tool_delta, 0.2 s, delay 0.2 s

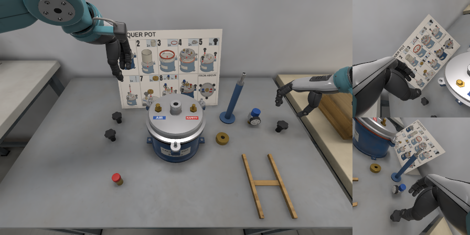R 371 381 360, 0 100 0, -65 0 76, 52, tips 15 13 124, 21 80 125, 4 80 125. L -143 248 374, 0 100 0, -11 0 -99, 34, tips 15 -22 124, 21 -71 126, 4 -71 125. Base. Head 0 50. Camera 1277, 0 77 64, 100 0 0

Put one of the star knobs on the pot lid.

R475485544500500501501t500500500i500500500m500500500 L481495498500500507501t500500500i500500500m500500500 B500500500
